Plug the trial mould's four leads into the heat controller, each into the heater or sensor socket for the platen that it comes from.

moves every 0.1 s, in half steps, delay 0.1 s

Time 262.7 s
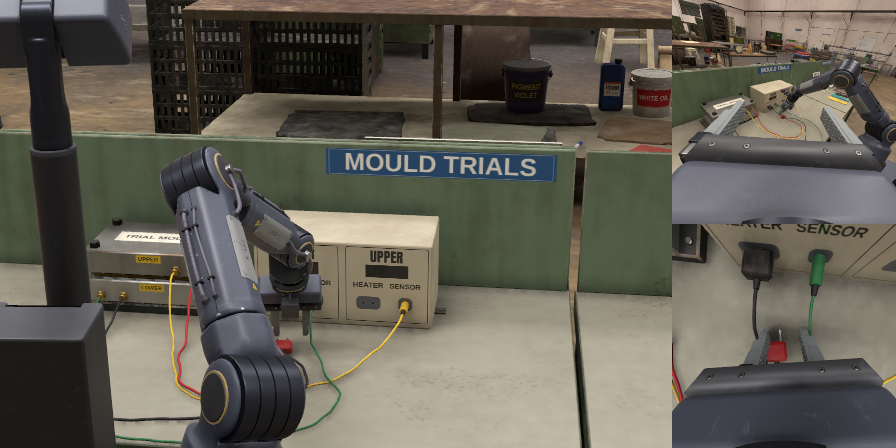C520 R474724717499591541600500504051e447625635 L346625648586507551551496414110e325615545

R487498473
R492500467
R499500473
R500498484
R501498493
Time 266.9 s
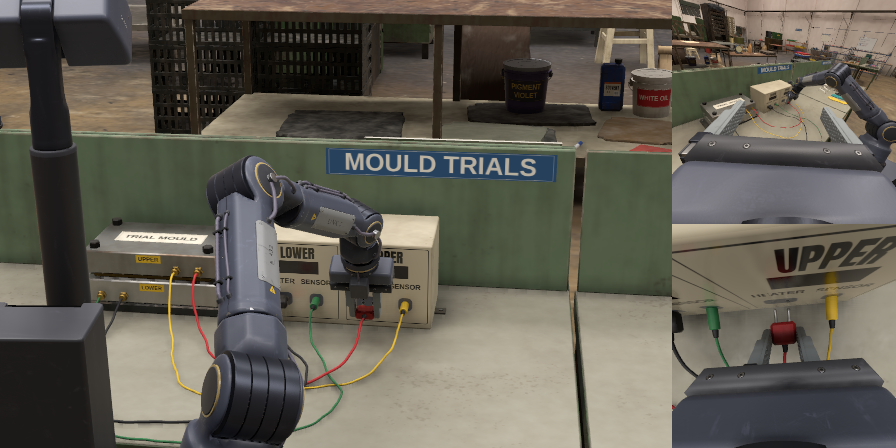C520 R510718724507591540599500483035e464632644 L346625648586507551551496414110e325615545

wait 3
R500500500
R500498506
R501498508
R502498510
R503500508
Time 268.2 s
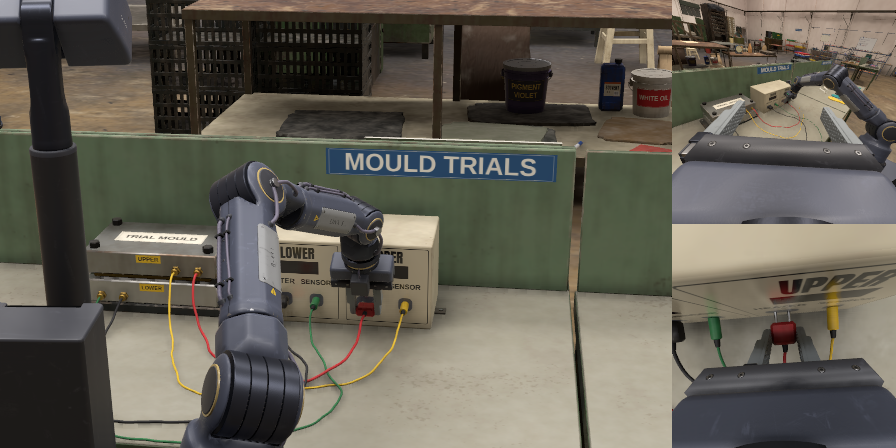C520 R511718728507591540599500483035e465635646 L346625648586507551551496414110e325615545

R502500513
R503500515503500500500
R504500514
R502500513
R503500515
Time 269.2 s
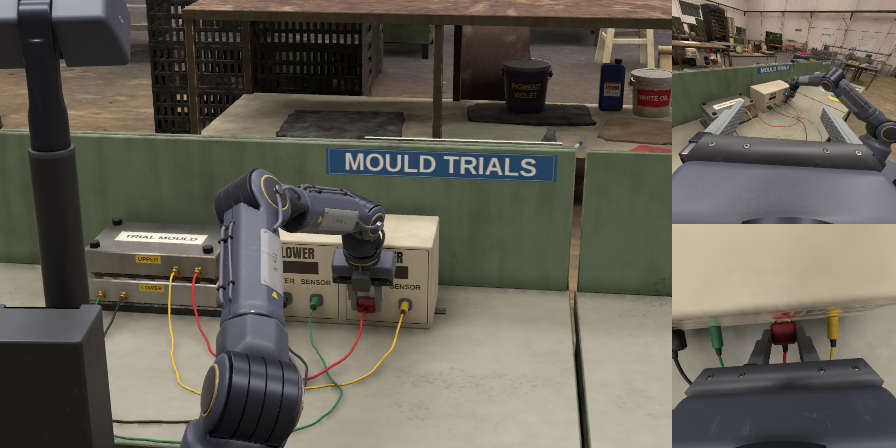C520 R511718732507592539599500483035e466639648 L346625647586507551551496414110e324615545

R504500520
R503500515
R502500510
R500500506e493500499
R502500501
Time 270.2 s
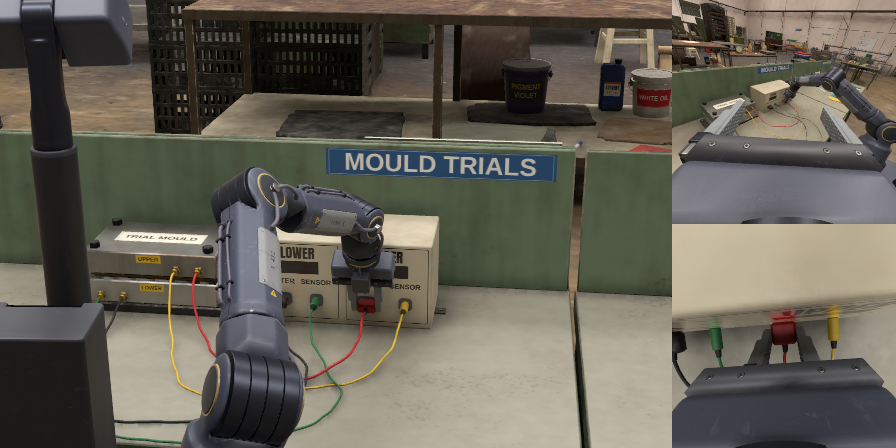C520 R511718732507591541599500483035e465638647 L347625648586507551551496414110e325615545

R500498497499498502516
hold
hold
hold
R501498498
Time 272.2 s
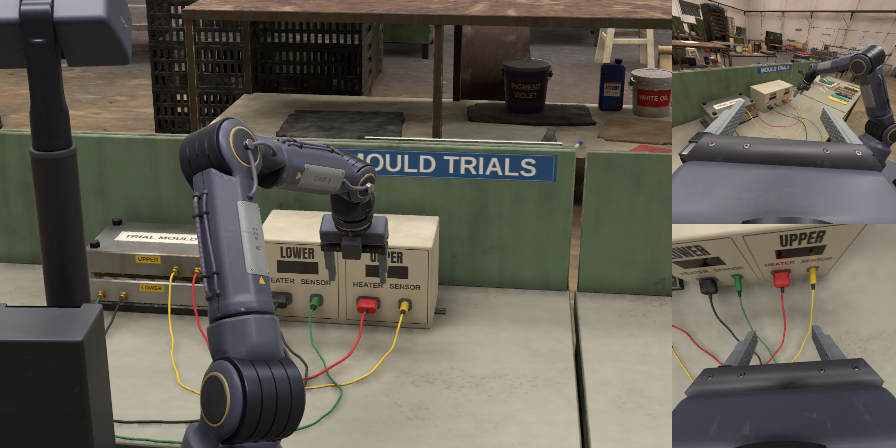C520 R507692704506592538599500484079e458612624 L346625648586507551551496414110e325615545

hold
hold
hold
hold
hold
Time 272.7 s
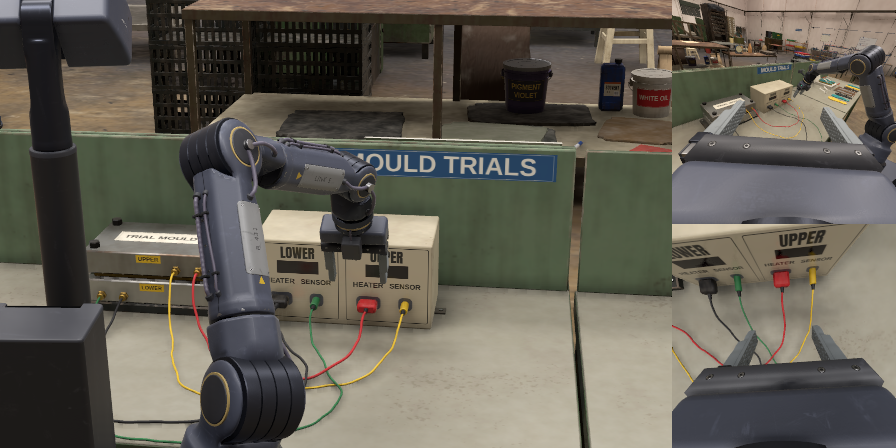C520 R507692704506592538599500484079e458612624 L346625648586507551551496414110e325615545

hold
hold
hold
hold
hold
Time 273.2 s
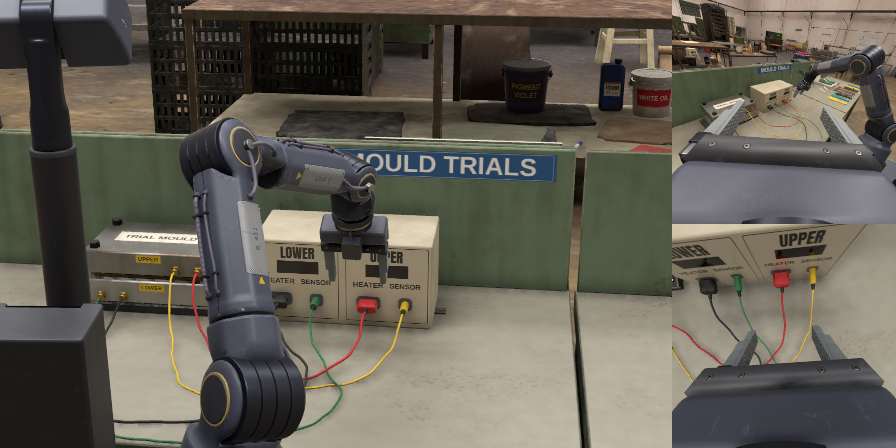C520 R507692704506592538599500484079e458612624 L346625648586507551551496414110e325615545

done
